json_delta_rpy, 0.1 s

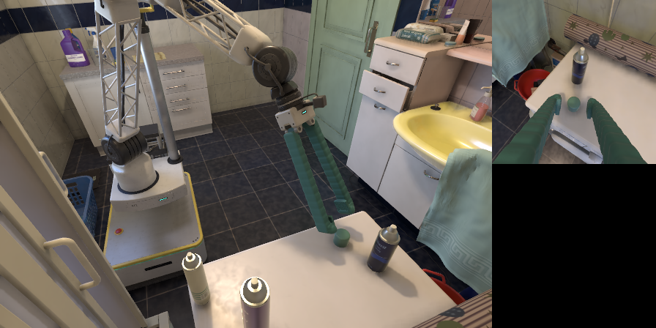R 830 611 85, 48 24 -84, 45 -89 0, 66. Camera 1214 268 619, -77 21 -60, 29 95 -4

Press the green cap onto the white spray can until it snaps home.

{"arm": {"position": {"x": 0.9, "y": 0.2, "z": -1.3}}}
